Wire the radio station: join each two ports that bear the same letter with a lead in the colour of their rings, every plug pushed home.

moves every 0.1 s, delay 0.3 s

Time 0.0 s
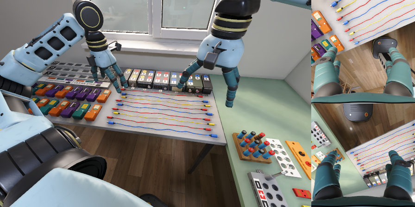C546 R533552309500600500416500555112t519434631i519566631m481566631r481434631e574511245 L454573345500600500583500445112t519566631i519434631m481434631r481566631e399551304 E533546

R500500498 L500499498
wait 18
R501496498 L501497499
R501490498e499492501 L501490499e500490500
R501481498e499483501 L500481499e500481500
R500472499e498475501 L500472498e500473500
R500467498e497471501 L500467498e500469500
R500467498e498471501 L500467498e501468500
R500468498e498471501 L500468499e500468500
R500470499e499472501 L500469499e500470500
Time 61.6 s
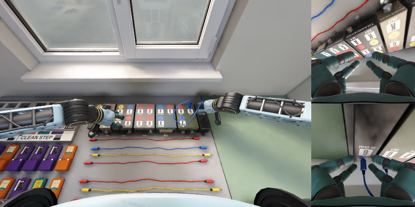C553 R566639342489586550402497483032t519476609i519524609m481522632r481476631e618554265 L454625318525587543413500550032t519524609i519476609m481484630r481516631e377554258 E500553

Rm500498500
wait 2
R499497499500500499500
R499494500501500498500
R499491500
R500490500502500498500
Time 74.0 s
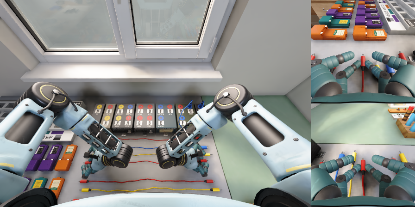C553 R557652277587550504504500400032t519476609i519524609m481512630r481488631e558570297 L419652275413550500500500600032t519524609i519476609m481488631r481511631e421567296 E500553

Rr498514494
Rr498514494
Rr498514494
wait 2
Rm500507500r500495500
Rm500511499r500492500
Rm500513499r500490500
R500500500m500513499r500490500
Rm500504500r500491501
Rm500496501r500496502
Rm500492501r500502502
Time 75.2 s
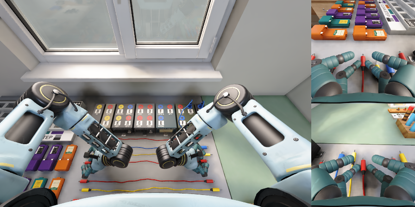C553 R557652277587550504504500400032t519476609i519524609m481519629r481484630e558570297 L419652275413550500500500600032t519524609i519476609m481488631r481511631e421567296 E500553

Rm500492500r500509502
Rm500495500r500511502
Rm500497500r500513500
Rr500516497
Rr500514494
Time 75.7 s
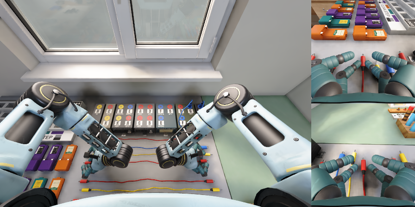C553 R556652277586550504504500400032t519476609i519524609m481519630r481480632e558570297 L419652275413550500500500600032t519524609i519476609m481488631r481511631e421567296 E500553

Rr500506495
Rm500498500r500495497
Rm500496499r500489498
R500498499m500494499r500490498
R500494499m500494498r500492500
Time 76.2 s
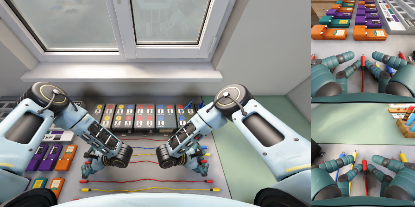C553 R557652277586550504504501400032t519476609i519524609m481518630r481492631e558570297 L419652275413550500500500600032t519524609i519476609m481488631r481511631e421567296 E500553

R500488499m500497499r500499501
R500482499m500501500r500502502
R500481499m500503502
R501483499
R501489499
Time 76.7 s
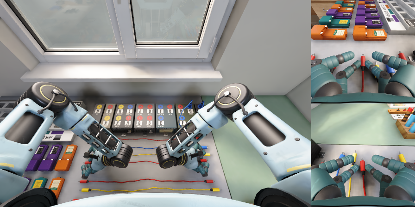C553 R557650277586550504504500400032t519476609i519524609m481512629r481481629e558569297 L419652275413550500500500600032t519524609i519476609m481488631r481511631e421567296 E500553

R500494499r500501501
hold
hold
hold
hold
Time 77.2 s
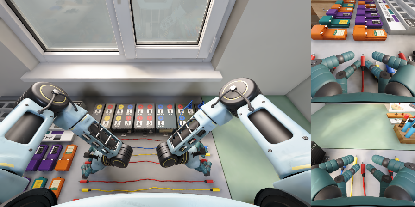C553 R557645277586550504504500400032t519476609i519524609m481515631r481484631e560566298 L419652275413550500500500600032t519524609i519476609m481488631r481511631e421567296 E500553

hold
R500505500500498500500
R500510500500496500500
R500516500500495500500
R500519499500496500500
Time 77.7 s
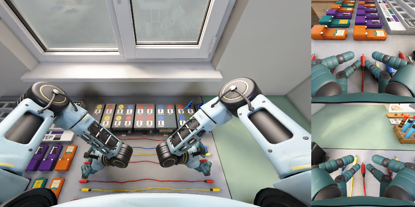C553 R557645277586550504504500400032t519476609i519524609m481515631r481485631e560565298 L419652275413550500500500600032t519524609i519476609m481488631r481511631e421567296 E500553

R500517499
R500512499
R500507499
hold
hold
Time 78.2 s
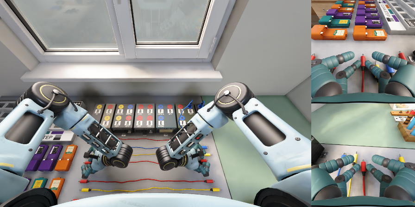C553 R557650277586550508509500400032t519476609i519524609m481515631r481485631e557569297 L419652275413550500500500600032t519524609i519476609m481488631r481511631e421567296 E500553

hold
Rm500491499r500509499
Rm500481492r500519492
Rm500482493
Rr499516492
Rr499515493
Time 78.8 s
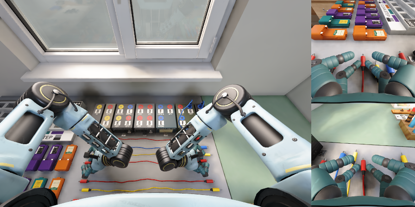C553 R557652277586550508510500400032t519476609i519524609m481514631r481485631e557570297 L419652275413550500500500600032t519524609i519476609m481488631r481511631e421567296 E500553

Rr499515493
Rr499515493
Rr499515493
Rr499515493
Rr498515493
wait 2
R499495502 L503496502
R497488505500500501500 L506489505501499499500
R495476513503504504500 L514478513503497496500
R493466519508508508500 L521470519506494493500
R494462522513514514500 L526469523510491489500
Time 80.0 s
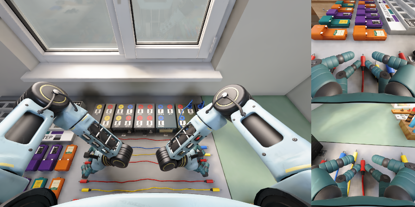C553 R556652277586550508510500400032t519476609i519524609m481511630r481488631e557570297 L419652275414550500500500600032t519524609i519476609m481488631r481511631e421567296 E500553

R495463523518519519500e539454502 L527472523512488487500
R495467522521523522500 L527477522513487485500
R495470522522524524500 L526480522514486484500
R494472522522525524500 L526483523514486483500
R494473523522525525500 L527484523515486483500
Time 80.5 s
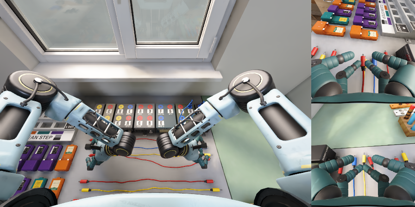C553 R554640284580560504496512401032t519476609i519524609m481505628r481494628e566558299 L427642282419559498491492599032t519524609i519476609m481488631r481511631e418557296 E500553

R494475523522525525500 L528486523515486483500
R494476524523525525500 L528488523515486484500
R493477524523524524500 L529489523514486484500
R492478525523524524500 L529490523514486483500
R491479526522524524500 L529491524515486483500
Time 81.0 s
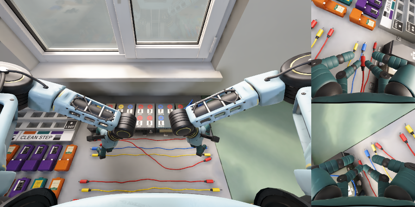C553 R551629293556583503456532416032t519476609i519524609m481505628r481494628e586544294 L438635291436577497468478592032t519524609i519476609m481488631r481511631e411549294 E500553

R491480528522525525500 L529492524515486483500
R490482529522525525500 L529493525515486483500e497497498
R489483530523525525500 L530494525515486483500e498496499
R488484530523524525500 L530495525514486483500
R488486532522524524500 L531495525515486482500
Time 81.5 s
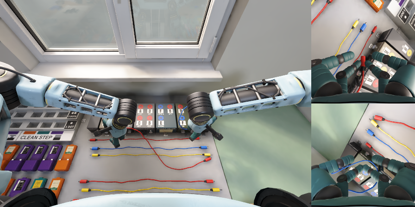C553 R547621304529594516421533448032t519476609i519524609m481505628r481494628e601540283 L450632301455589502445470578032t519524609i519476609m481488631r481511631e408547292 E500553

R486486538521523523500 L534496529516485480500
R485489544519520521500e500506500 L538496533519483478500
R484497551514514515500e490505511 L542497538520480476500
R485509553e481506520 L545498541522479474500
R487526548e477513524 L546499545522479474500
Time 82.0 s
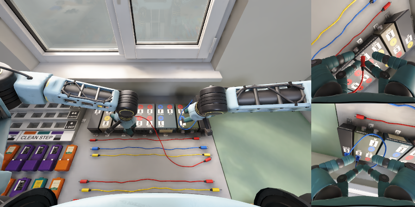C553 R542615318507592539402513486032t519476609i519524609m481505628r481494628e609542276 L463630312475596514424472559032t519524609i519476609m481488631r481511631e408547292 E500553

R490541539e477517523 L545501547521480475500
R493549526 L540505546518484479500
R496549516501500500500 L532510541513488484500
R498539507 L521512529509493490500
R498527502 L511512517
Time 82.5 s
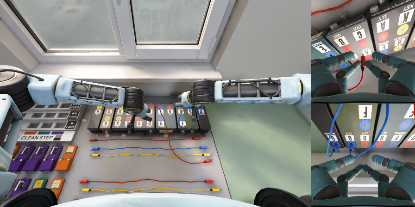C553 R537620337500587549400500500032t519476609i519524609m481505628r481494628e603546283 L482630330500593538405488529032t519524609i519476609m481488631r481511631e412552294 E500553

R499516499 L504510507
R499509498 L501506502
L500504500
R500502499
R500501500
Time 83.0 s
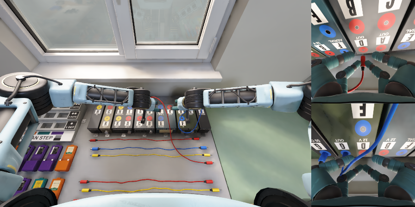C553 R536635342500587550400500500032t519476609i519524609m481505628r481494628e598553286 L490634341508587549401499517032t519524609i519476609m481488631r481511631e417558296 E500553

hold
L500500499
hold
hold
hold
